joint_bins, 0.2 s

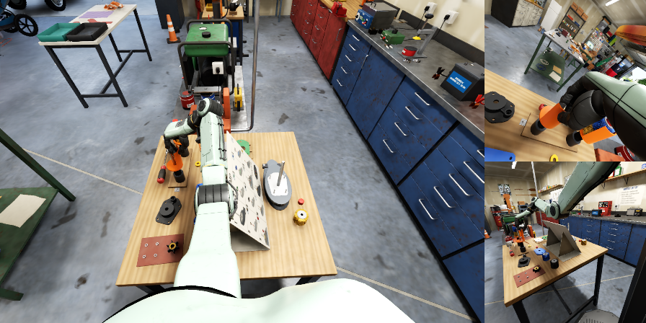R joints 36 49 57 45 -91 -69, 737 -271 1019, 14 11 -98, 75 64 18, 2, tips 19 45 148, 31 66 149, 8 65 150, -13 52 67. Torso joints 686. Base. Head -42 49. Camera 88 -53 1664, 49 -44 -75, -67 -74 0

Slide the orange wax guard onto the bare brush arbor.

132 123 130 144 133 123 5 128 128 128 128 128 128 128 129 127 128 128 128 128 128 128 128 128 128
